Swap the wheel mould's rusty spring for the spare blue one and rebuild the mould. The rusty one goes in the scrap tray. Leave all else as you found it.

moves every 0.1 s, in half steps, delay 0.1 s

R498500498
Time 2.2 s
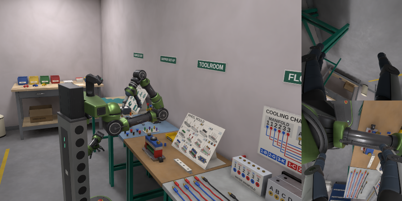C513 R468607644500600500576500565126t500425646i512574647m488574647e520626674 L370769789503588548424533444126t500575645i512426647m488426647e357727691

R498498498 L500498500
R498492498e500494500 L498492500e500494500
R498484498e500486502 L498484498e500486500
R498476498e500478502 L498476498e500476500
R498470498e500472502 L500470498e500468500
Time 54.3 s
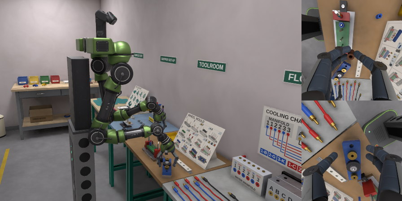C513 R529678577500600500400500508069t500456645i512542647m488543647e426624560 L522655661499600500591501541009t500513645i512489645m488485647e427630665

L552508629502494500500
L552520625502494498500
L549534622502494498500
L549546620502494498500
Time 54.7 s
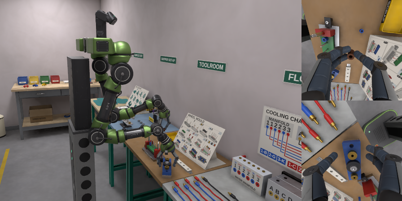C513 R529678577500600500400500508069t500456645i512542647m488543647e426624560 L531658682499600500590501544009t500513645i512489645m488485647e434629669

L554550617502494498500
L560552614502492498500
L567548608500492500500
L573544607502492500500
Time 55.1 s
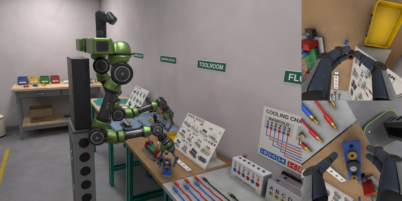C513 R529678577500600500400500508069t500456645i512542647m488543647e426624560 L541667702499600500588501548009t500513645i512489645m488485647e444626674

L577540605502490498500
L576536601502490498500
L568530588502492498500
L554524570502494498500
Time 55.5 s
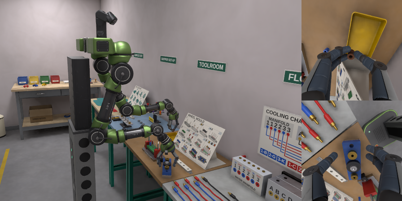C513 R529678577500600500400500508069t500456645i512542647m488543647e426624560 L554674720499600499585501553009t500513645i512489645m488485647e458618683

L534514543502496498500
L516506520
hold
hold
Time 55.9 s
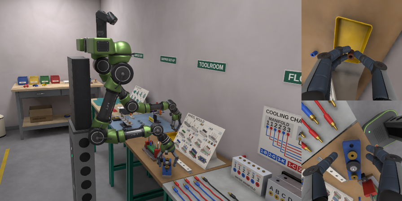C513 R529678577500600500400500508069t500456645i512542647m488543647e426624560 L559676726499600500584501554009t500513645i512489645m488485647e463614686

hold
hold
hold
L496524499m500506498
L494550499
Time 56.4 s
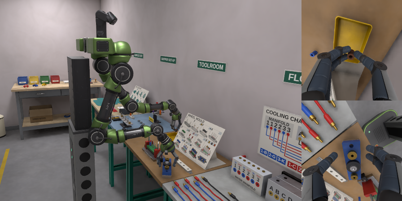C513 R529678577500600500400500508069t500456645i512542647m488543647e426624560 L559676725500600500584500554009t500513645i512489645m488485647e463614686

L493574497
L496582499
L498570498t500498500
L498550498
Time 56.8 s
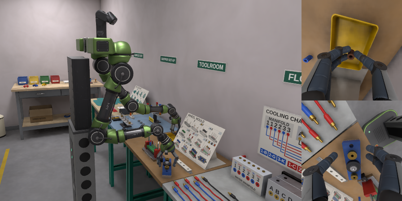C513 R529678577500600500400500508069t500456645i512542647m488543647e426624560 L558689725499600500584501554009t500513645i512489645m488485647e465613686

L498526498
Lm500504498
Li500499501m500503499
Lt500498499m500502499
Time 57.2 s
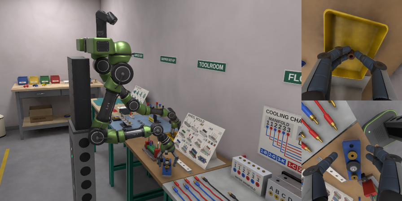C513 R529678577500600500400500508069t500456645i512542647m488543647e426624560 L558694725500600500584500554010t500514646i512489645m488486646e466612687

Lt500499500i500498501
hold
Lm500501500
Lt500499500i500501500
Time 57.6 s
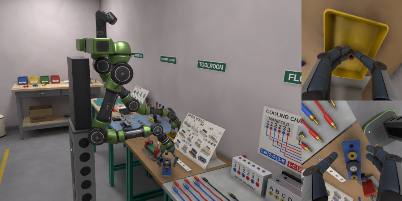C513 R529678577500600500400500508069t500456645i512542647m488543647e426624560 L558694725500600500584500554011t500514646i512488646m488485646e466612687

Lt500501500i500499500m500499500
L498500500t500503500i500497500m500497500
Lt500504500i500496500m500496500
Lt500507500i500492500m500493500
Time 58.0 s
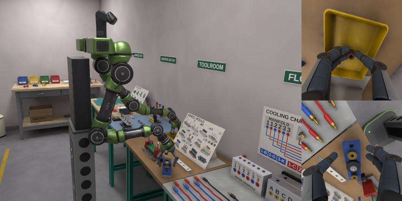C513 R529678577500600500400500508069t500456645i512542647m488543647e426624560 L558694725500600500584500554014t500516646i512486646m488483647e466612687

Lm500496500
hold
hold
hold
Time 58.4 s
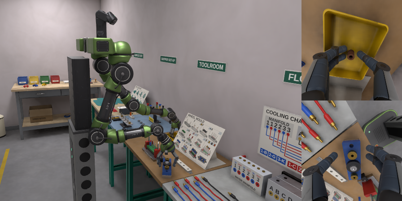C513 R529678577500600500400500508069t500456645i512542647m488543647e426624560 L558694725500600500584500554026t500522646i512479646m488479647e466612687

L498484498i500499500
L498458500
L495428495
L488404488
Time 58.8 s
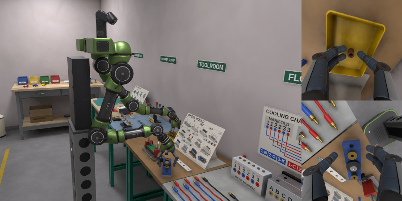C513 R529678577500600500400500508069t500456645i512542647m488543647e426624560 L558688725500600500584500554027t500522646i512479646m488479647e464614686

L470414467
L445446440
L425482417
L415502407
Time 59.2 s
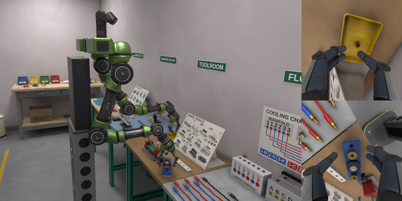C513 R529678577500600500400500508069t500456645i512542647m488543647e426624560 L551677717500600500584500554027t500522646i512479646m488479647e454621680

L417512403
L422518402
L434520410
L448520420
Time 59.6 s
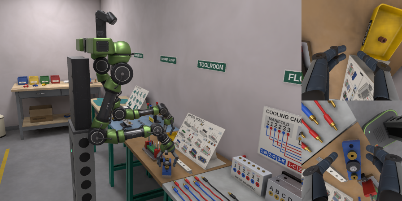C513 R529678577500600500400500508069t500456645i512542647m488543647e426624560 L538680700500600500584500554027t500522646i512479646m488479647e439627673

L466516443
L482510467
hold
hold
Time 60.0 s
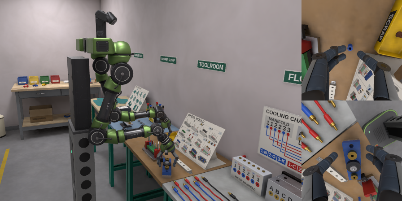C513 R529678577500600500400500508069t500456645i512542647m488543647e426624560 L534682693500600500584500554027t500522646i512479646m488479647e434629670

hold
hold
L495518497
L493538493
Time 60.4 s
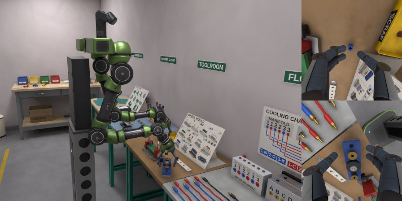C513 R529678577500600500400500508069t500456645i512542647m488543647e426624560 L534683693500600500584500554027t500522646i512479646m488479647e434629670

L493554493
L495556497
L498546500
L498534500
